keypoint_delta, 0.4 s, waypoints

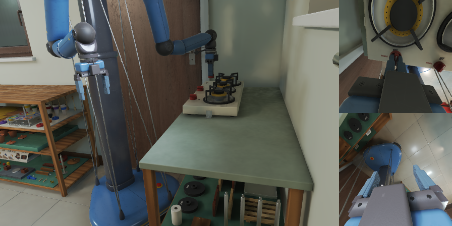R -305 209 903, 0 100 0, -73 0 -68, 94. L 240 267 1490, 0 100 0, -33 0 -94, 10. Base. Camera 384, -2 32 95, 100 7 0

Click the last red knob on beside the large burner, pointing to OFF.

R500500500 L498503501504500508497500490 B500500500
